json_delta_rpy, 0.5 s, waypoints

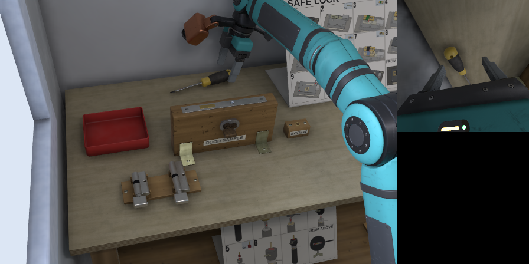R 783 -501 57, 17 20 -97, -75 66 0, 86. Base. Camera 307 473 800, 37 -64 -68, -86 -52 2

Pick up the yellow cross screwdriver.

{"arm": {"position": {"x": 5.4, "y": 4.6, "z": -35.9}, "rotation": {"roll": 3.7, "pitch": -3.3, "yaw": 0.2}}, "base": {"forward": 0.2, "left": -0.1, "turn_left": 0.0}}
